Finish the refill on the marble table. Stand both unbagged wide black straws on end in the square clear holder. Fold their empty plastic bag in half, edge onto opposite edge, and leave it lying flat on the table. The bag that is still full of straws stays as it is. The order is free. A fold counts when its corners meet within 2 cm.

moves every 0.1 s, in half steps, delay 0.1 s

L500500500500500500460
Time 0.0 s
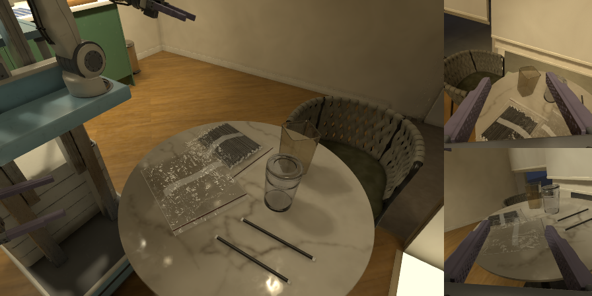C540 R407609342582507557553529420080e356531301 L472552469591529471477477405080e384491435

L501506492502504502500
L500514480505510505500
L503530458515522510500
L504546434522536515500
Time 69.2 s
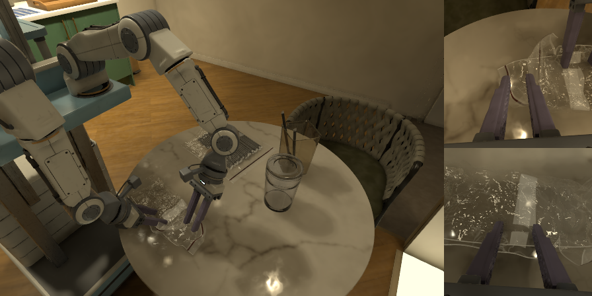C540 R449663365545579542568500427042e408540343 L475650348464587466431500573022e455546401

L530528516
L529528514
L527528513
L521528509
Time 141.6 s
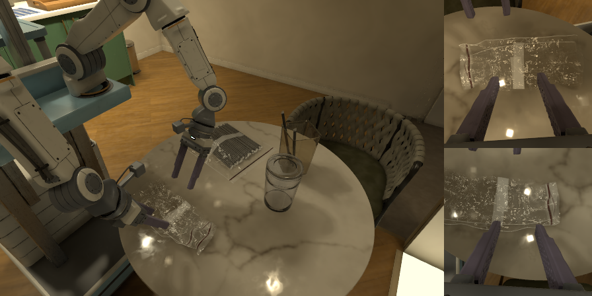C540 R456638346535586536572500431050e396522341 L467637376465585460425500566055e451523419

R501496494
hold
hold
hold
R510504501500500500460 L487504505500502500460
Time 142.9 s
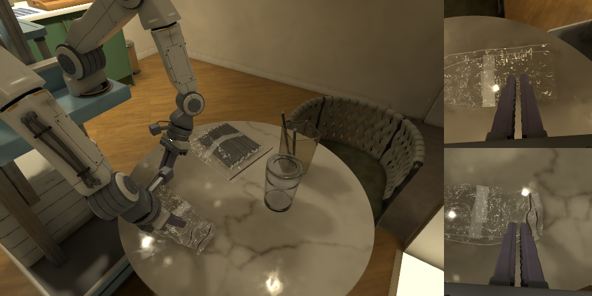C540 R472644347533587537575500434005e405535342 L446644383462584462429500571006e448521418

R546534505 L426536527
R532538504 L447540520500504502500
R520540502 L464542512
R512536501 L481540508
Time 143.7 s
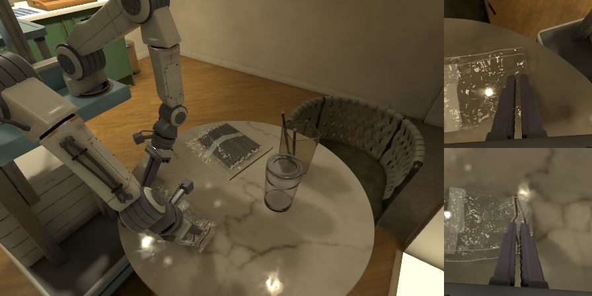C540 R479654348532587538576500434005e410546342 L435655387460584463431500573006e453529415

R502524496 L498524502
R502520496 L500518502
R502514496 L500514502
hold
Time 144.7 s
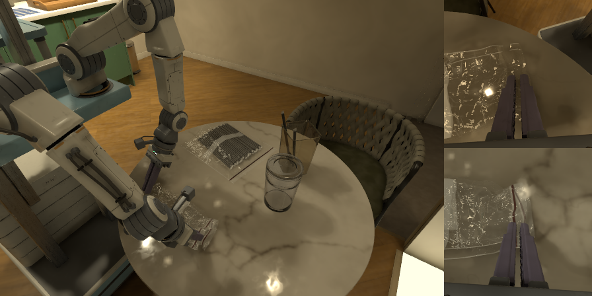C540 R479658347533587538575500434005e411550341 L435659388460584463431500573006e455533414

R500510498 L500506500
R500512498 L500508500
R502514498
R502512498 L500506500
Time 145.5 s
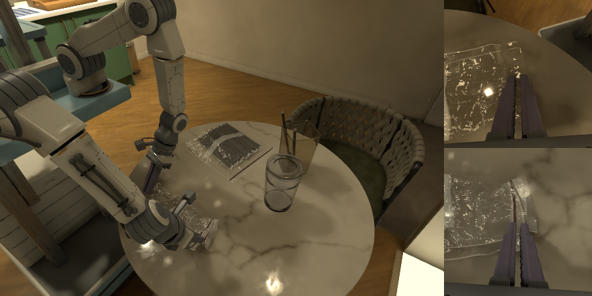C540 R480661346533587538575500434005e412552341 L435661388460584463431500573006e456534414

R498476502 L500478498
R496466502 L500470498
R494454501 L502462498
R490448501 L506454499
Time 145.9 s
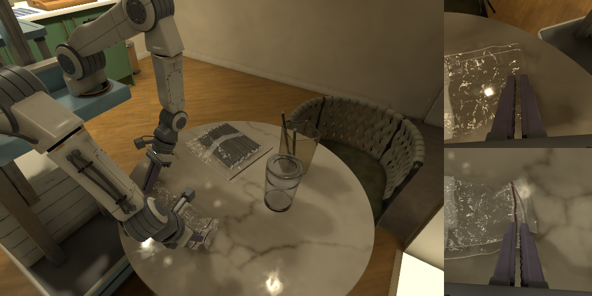C540 R479657347533587538575500434005e411548341 L435657387460584463431500573006e454530414

R478446495 L519450496
R467450490 L535448492500498500500
R454456484 L558450487500496500500
R446460481 L575452483500492500500
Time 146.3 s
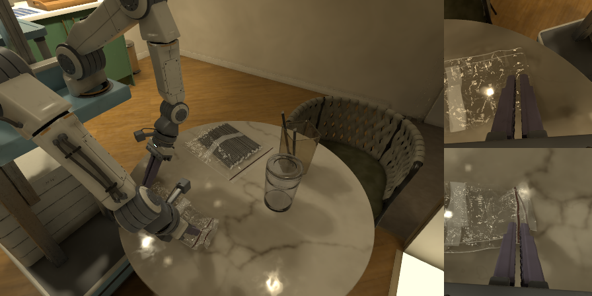C540 R476650346533587538575500434005e407540341 L438650386460584462431500572006e450524417

R448468482 L589456480500492500500
R456476485 L593458479500492500500
R471486488 L583464482500492500500
L566470486
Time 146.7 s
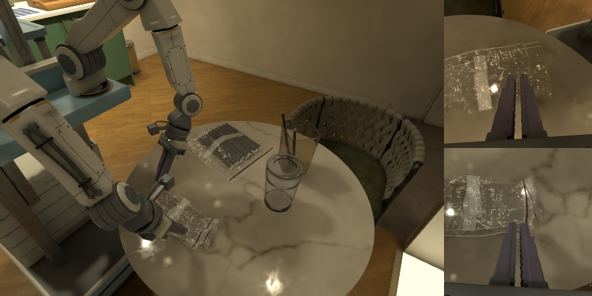C540 R468645343533587538575500434005e403534339 L451643383462584461428500570006e450522420

R494496499 L541480491
L523490495
hold
L502498498500498500500
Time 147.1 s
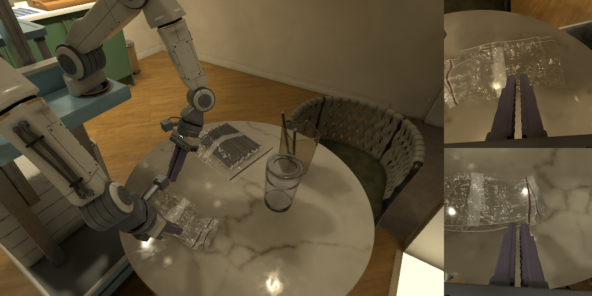C540 R467644343533587538575500434005e403533339 L458640382463584460427500568006e450522421

R500500500
hold
L502500498
R502502498502498498500 L509502489498498500500
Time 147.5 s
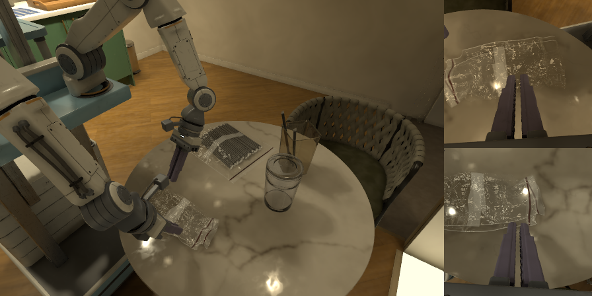C540 R467644343533587538575500434005e403533339 L458640382463584460426500568006e450522421

R504506498504494498500 L521504474498494502500
R508510497508490497500 L538508452496488502500
R510514497511486495500 L553510432494482503500
R515518496513482493500 L564512417494478503500
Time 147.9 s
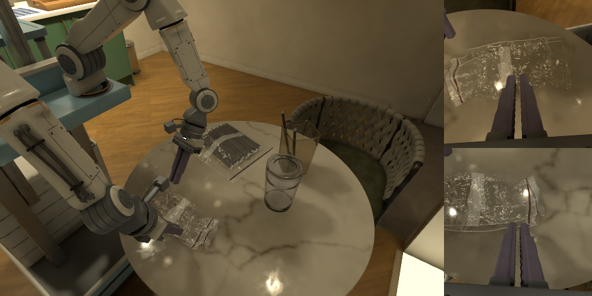C540 R468645343532585541578501437005e404536337 L462641377464583458424500565006e452525419

R515520496515482494500 L572514408491476505500
R517520496515480492500 L574514406491476505500
R515520496515482492500 L574514404491476507500
R515520496515482492500 L572516406491478505500
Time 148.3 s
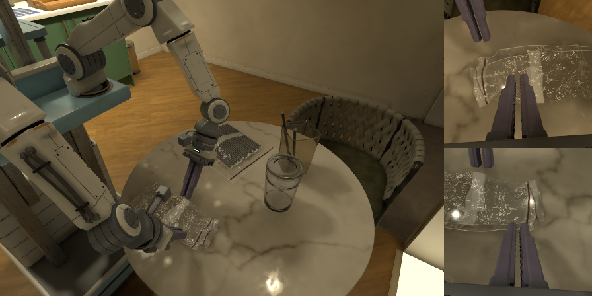C540 R470648342531581550583503445005e406545333 L472643364467580450417500555006e455533414

R515520496515482492500 L567518409489478505500
R515520496515482492500 L558524416490482503500
R512518497513484492500 L548532423490486503500
R510518499511488493500 L538538432492490501500
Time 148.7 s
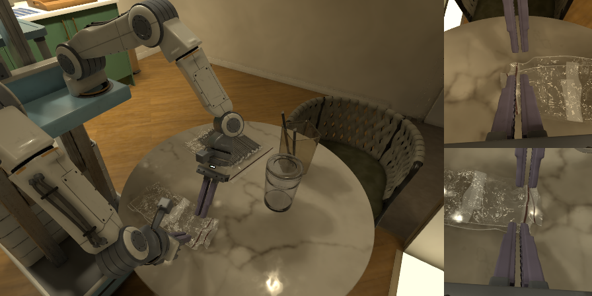C540 R473651341528574560589503454005e407555330 L483647349471576442411500546006e458544409

R510518501507492495500 L531544441492492499500
R508520503 L521544458
R507520505 L512546471496496498500
R507520507 L504546486
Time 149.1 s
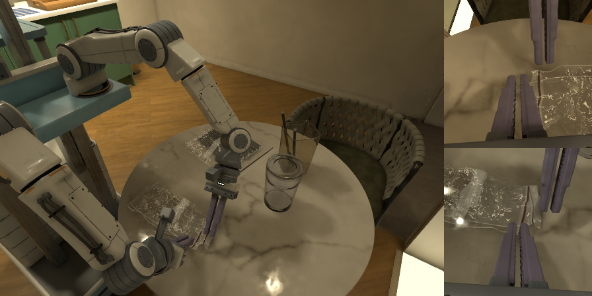C540 R474654341528572563591502458005e408561329 L487652341473575439410502543006e460553405

R507518507 L499544494
R505518505 L498538498
R505518505 L498532500
R503516504 L498526500
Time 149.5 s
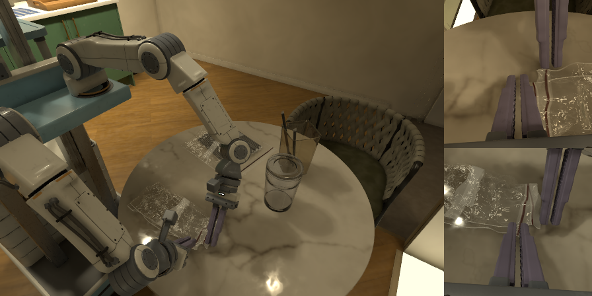C540 R475657342528572564591502458005e409564329 L487659340474574439409502542006e460559404

R503512504 L498520500
L500514500
hold
L500506502
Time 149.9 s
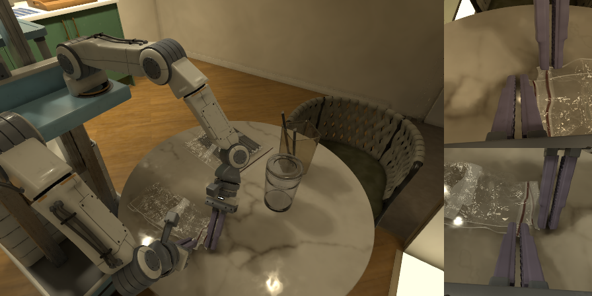C540 R475659343528572563591502458005e409565330 L487662340474574439409503542006e461561404

hold
hold
hold
R502504500
R504508498
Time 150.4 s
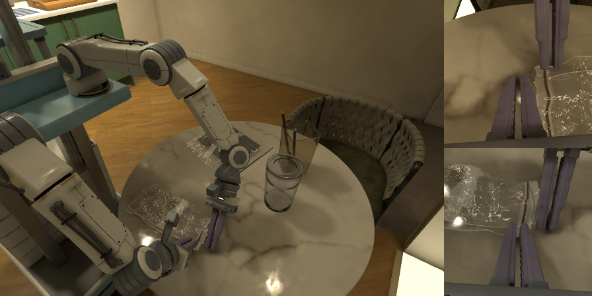C540 R475659343528572563591502458005e409565330 L487662340474574438409503542006e461561404

R506514499 L500502500500500500500
R506518499
R504518500
R504516500
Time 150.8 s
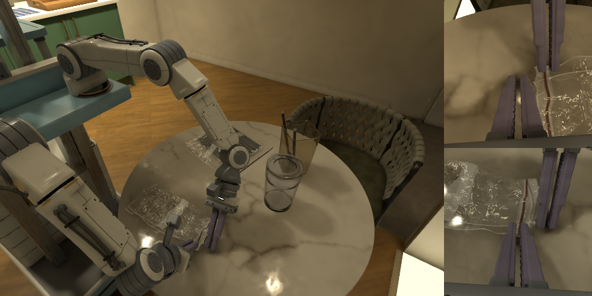C540 R476661343528572564591502458005e409568330 L487662340474574438409503542006e461561404

R502512500
R502508500
R502506500
R504506502
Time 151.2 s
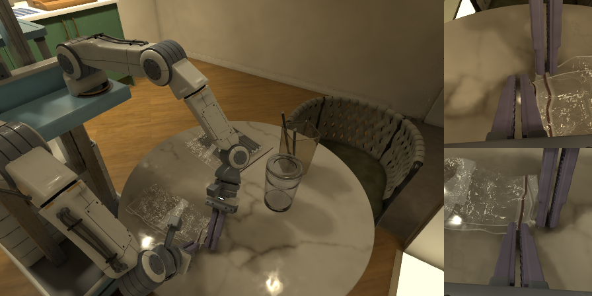C540 R477662343528572564591502458005e409570330 L487662340474574438409503542006e461561404

R505506505
R509506507
R511506507
R511506507
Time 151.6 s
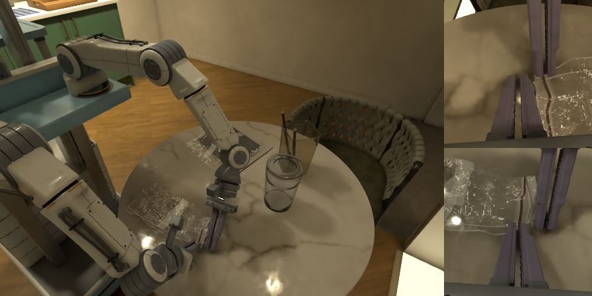C540 R478662343528572564591502458005e410571330 L487662340474574438409503542006e461561404

R513506508
R511506509
R511506509
hold
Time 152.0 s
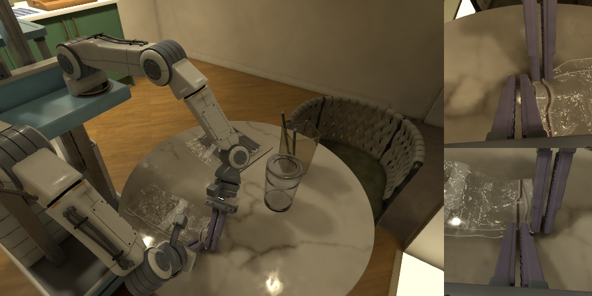C540 R480662344528572564591502458005e410572331 L487662340474574438409503542006e461561404

R505506507
hold
hold
hold
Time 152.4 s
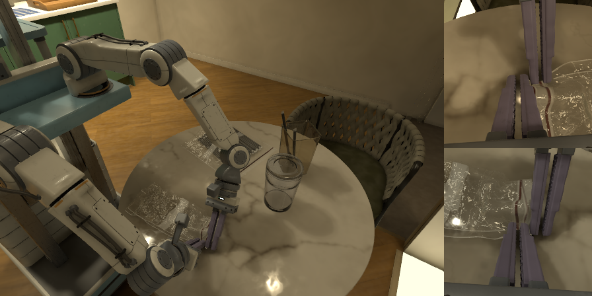C540 R480662345528572564591502458005e410572331 L487662340474574438409503542006e461561404

hold
R500502502
R500500502
R500496502
R498488502
R496478500 L498500500
R495466495 L498496500
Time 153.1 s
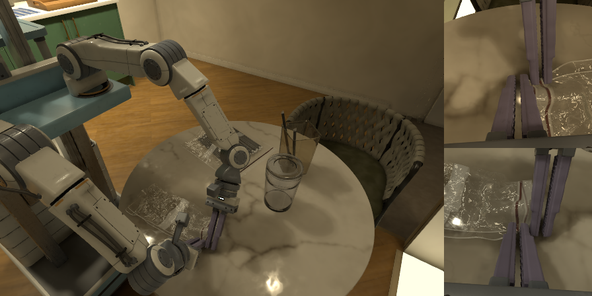C540 R480662345528572564591502458005e410571332 L487662340474574438409503542006e461561404

R491454491 L500486498
R485446488 L502476498
R478442481496504502500 L506460497
R471444476491508505500 L508448497
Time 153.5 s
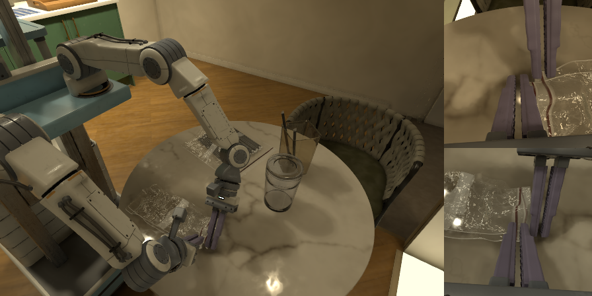C540 R479655344528572563590502457005e409562331 L487660340474574438409503542006e461559404

R461448469485514506500 L510438503502500500500
R454454466481518508500 L507436513504500498500
R455462468481518506500 L502442534510502497500
R463470473485516504500 L496450554515504496500
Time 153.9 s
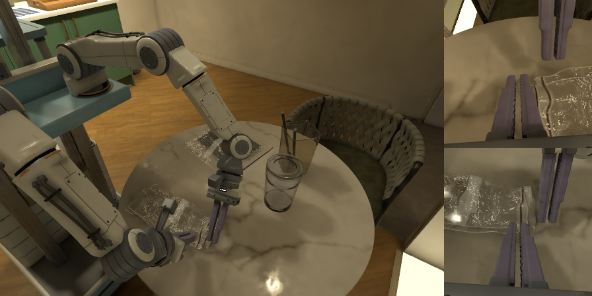C540 R473647339530577556587501451005e405547331 L488651341474575439409502542006e459551406

R476480483490510503500 L494456570519504494500
L491458575521504494500
R494496497498502502500 L492464569521504494500
L493472558517504496500
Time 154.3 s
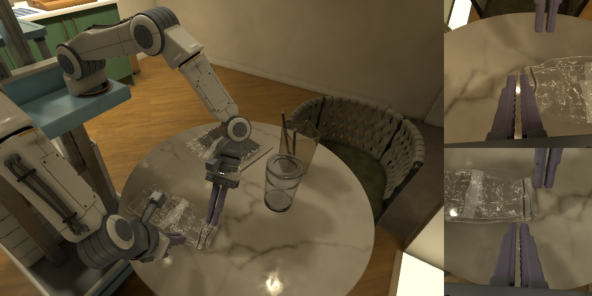C540 R469644336532581549584500446005e403541331 L488644351475581447410501544006e457540410

L495482538
L498490520506502499500
hold
hold
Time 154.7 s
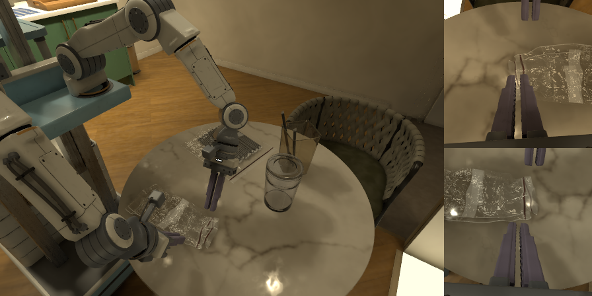C540 R469644336532581549584500446005e403541331 L487641357476585452411500545006e456536411

hold
hold
R504502502 L501506490498498500500
R507508505502496498500 L502512480494498501500
R513514508506494497500 L504524464490496503500
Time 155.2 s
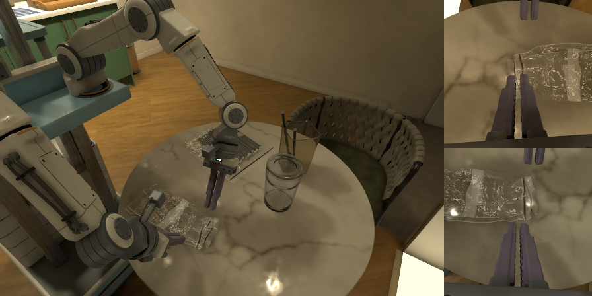C540 R469644337532581549584500446005e403542332 L487641356476585452411500545006e456537411

R517520512508490497500 L508532451485496504500
R521524513511488495500 L509538439483494504500
R524526515511488495500 L510540435481494506500
R524526515511488493500 L507542440483494504500
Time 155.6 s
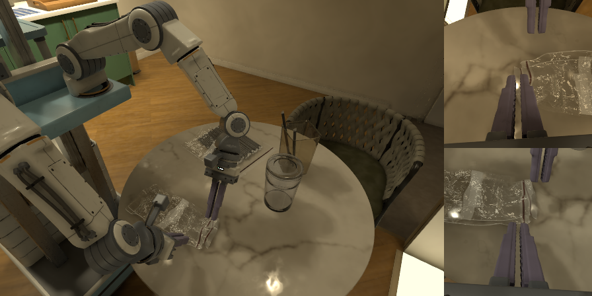C540 R472647338531578554587501450005e406549330 L488646349475580446410501543006e458545408

R524526517511488493500 L506544452485496504500
R522526517511488493500 L502544468
R518526514509490495500 L500544484494498501500
R513526512506494497500 L497544494
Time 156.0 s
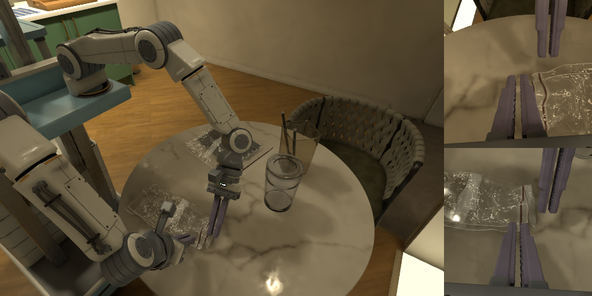C540 R476651341529574561590501456005e408558330 L489653342475576440409502541006e460554406

R509524511 L496542500
R505524511 L498538502
R503522508 L498530502
R501522508 L500524502
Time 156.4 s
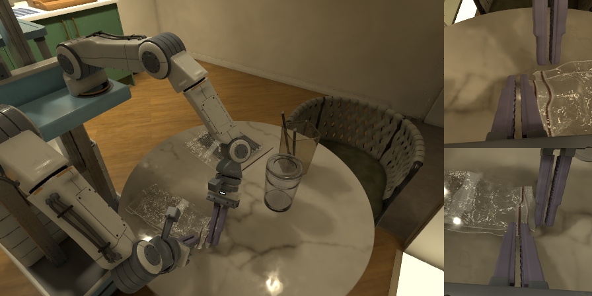C540 R477655343529572563591501458005e409563330 L488659341475575439409502540006e461558405

R501522508 L500518500
R501518506 L500512500
R502514504 L500508500
hold
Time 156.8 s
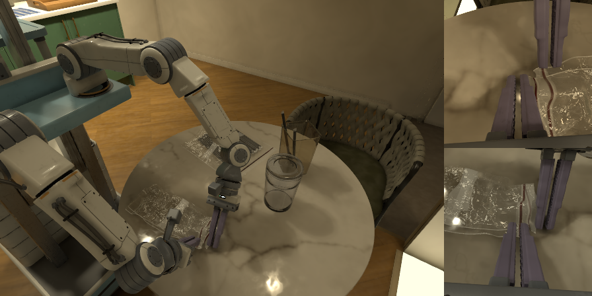C540 R477658344529572563591501458005e409565330 L488662341475575439409502540006e461560405

R500504502
hold
hold
hold
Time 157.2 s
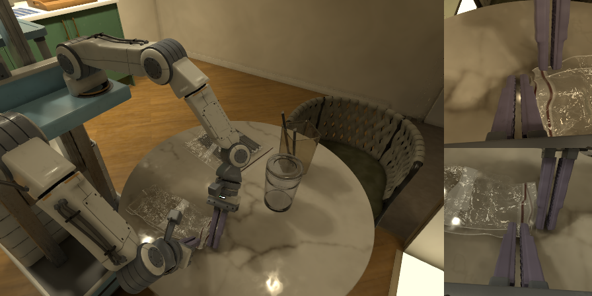C540 R477659344529572563591500458005e410565330 L488662341475575439409502540006e461560405

R500504500 L500504500
R502508502
R502514502
R503518504
R503518504
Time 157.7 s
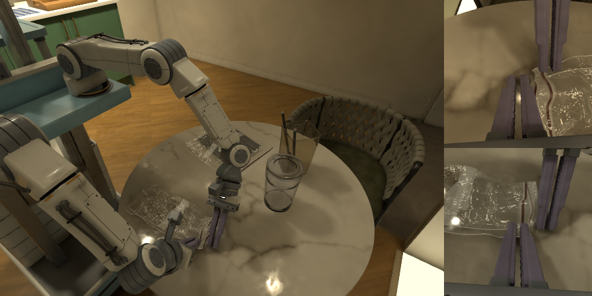C540 R478661344529572563591500458005e410567331 L488662341475575439409502540006e461561405

R502516502
R502512502
R500508500
R502504500
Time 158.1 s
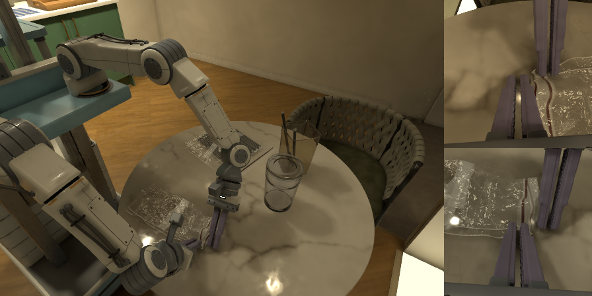C540 R478662345529572563591500458005e410569331 L488662341475575439409502540006e461561405

R504504500
R508504501500502500500
R510504501500504500500
R512504501
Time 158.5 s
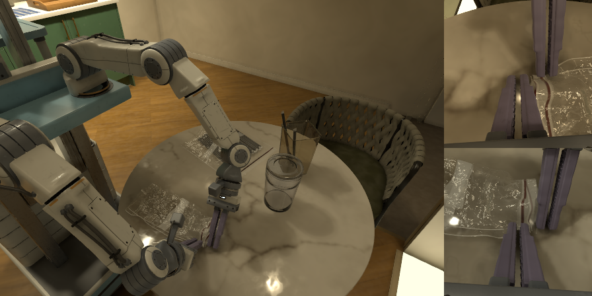C540 R479662345530572563590500457005e410570331 L488662341475575439409502540006e461561405

R512504501500504500500
R514504504500506500500
R514504504
R512504503
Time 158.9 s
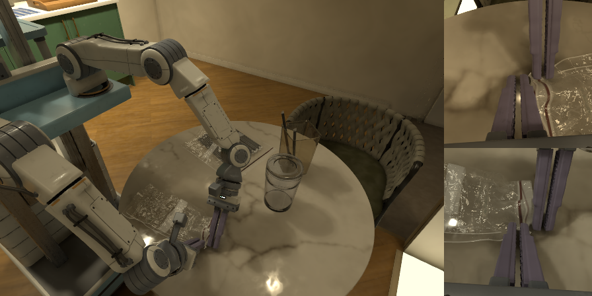C540 R481662345531572562589500455005e410570331 L489662341475575439408502540006e461561405

R510504503500504500500
hold
hold
hold
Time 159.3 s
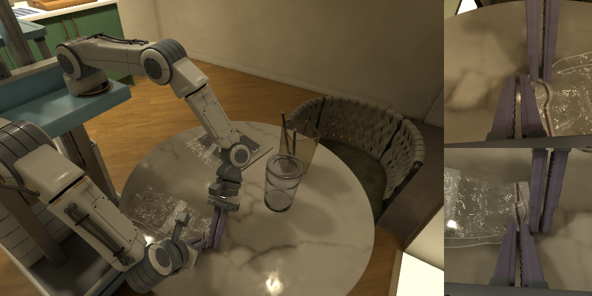C540 R482662345532572562588500453005e410570332 L489662341475575439408502540006e461561405

hold
R500502500
R500498500
R500494500 L498502500
R498486500 L498496500
R496474498 L500488498
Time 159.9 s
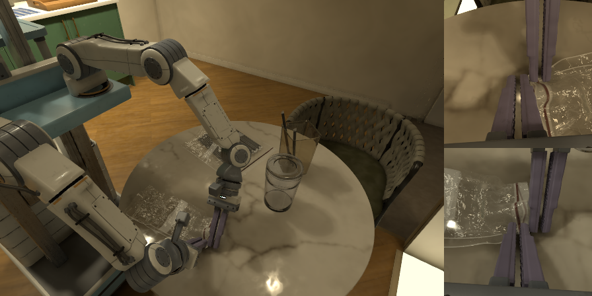C540 R482662345532572562588500453005e411570332 L489662341475575439409502540006e461561405

R493460493 L504476497
R489446489498500500500 L509456495
R484440486496500502500 L510442497
R472438483491502505500 L505434507502500498500
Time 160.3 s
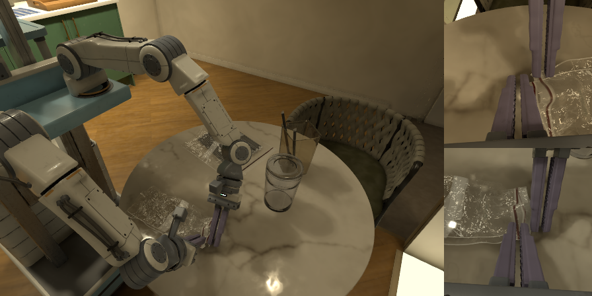C540 R480655344532572561588500453005e410562331 L489657341475575439409502540006e461557405

R458440479487504508500 L494434519504502498500
R446444477483506510500 L475440541508504497500
R440448477480506512500 L458448563513506495500
R444456481481506510500 L446454578517508494500
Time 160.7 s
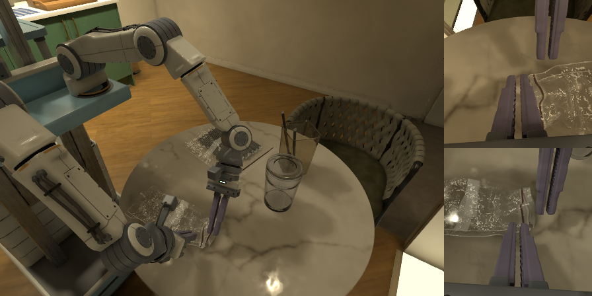C540 R473646340531578554587500451005e406547332 L487648345475578442409502542006e458545407

R454464484485506508500 L439458587519508494500
R469478490 L437460589519508494500
R485488494494502503500 L437460589517508496500
R494496497498500502500 L445466576515508496500
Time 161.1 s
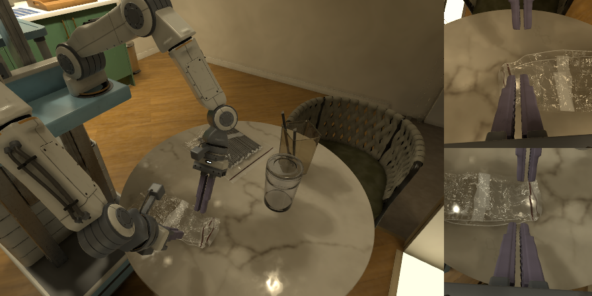C540 R468642338529583548586500448005e403538333 L478641359476584450411501545006e453531412

L456472561512506497500
L471482539
hold
hold
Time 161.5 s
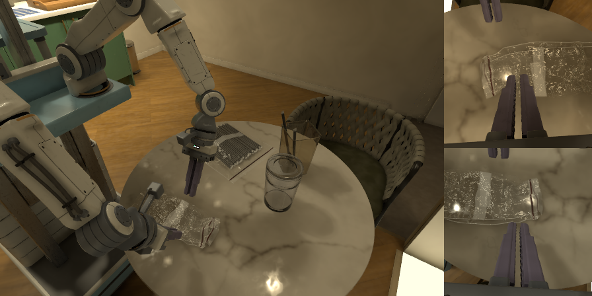C540 R467641338529583548586500449005e403538333 L472638367476586455412500548006e449524415

L498500504502502500500
hold
L500500500
hold
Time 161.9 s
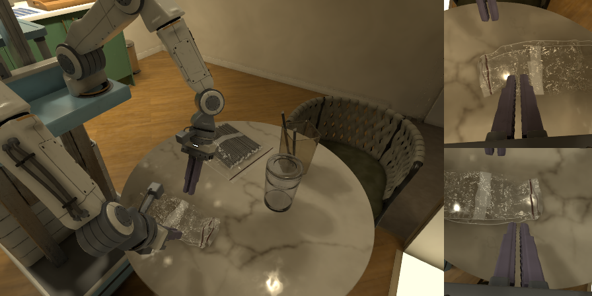C540 R467641338529583548586500449005e403538333 L472638367476587456412500548006e449523415

R498498500500500500540 L500498500500500500540
R492494499498502500540 L497494506500498500540
R482486496498504502540 L496488516500496500540
R465476492496508503535 L494476530502492498534
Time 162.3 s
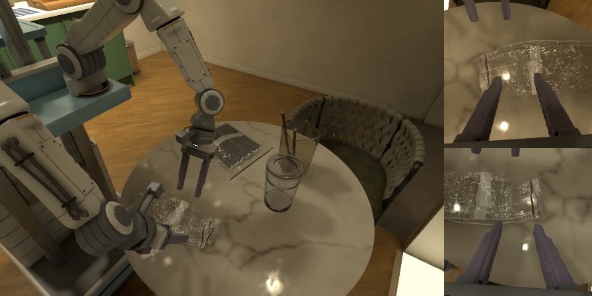C540 R467641338529583547585500448056e402537334 L472637368476587456412500548063e448523416

R449464488496510503500 L493466543502488498500
R435456484495512505500 L489458555502486498500
R429450483493514505500 L488454563502484500500
R426448483493514505500 L488452565502482500500
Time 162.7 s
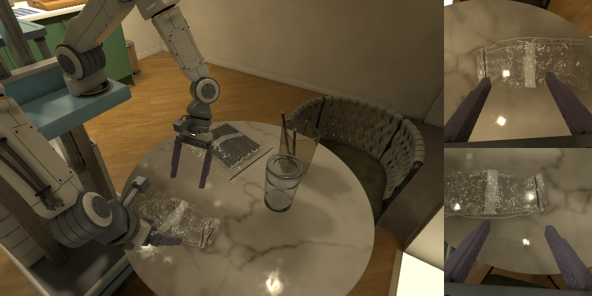C540 R458635336530585543582500443080e396527334 L471631375480587455409500542080e445516421

R424446483493516505500 L488450565504482500500
R426448483493516505500 L486452563504484498500
R429452483493514505500 L487454561504484498500
R443460487495512505500 L490462551502488498500
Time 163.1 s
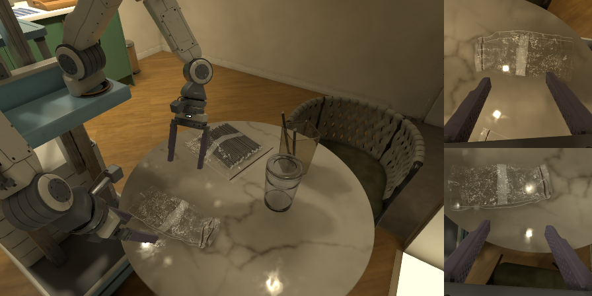C540 R447627333531587538577500436080e387516336 L469624385484588455406500533080e438508428

R457470491496508503500 L491472537500490500500
R474482495 L495484522
L497492512
R494496499
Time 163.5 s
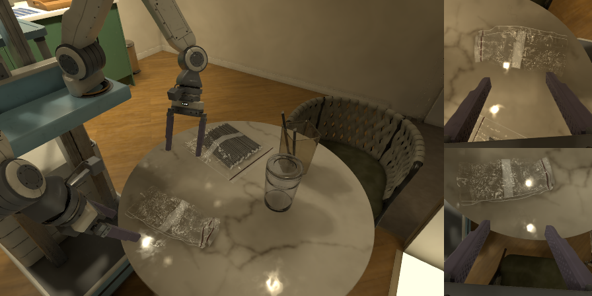C540 R441623332532588535575499434080e382511338 L468620390486588454404500529080e435505432

hold
hold
hold
hold
